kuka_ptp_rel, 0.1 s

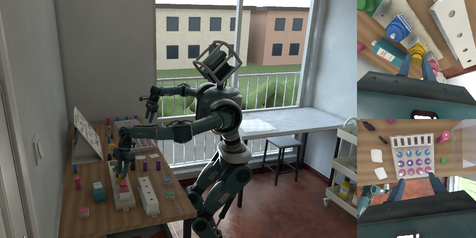R joints 73 69 -67 118 -104 91 26, 444 -317 201, 26 -4 -96, 33 -94 13, 62. L joints 91 42 -102 77 81 -78 -94, 578 306 128, 15 16 -98, -75 66 0, 29. Torso joints 367. Base. Camera 431 1626 853, -9 -94 -32, -100 10 1

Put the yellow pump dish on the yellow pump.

R: PTP_REL {A1 0.00, A2 0.05, A3 0.01, A4 0.04, A5 0.02, A6 -0.01, A7 0.00}
L: PTP_REL {A1 0.06, A2 0.05, A3 0.02, A4 0.12, A5 -0.02, A6 -0.04, A7 0.07}
L: GRIP(40.2)
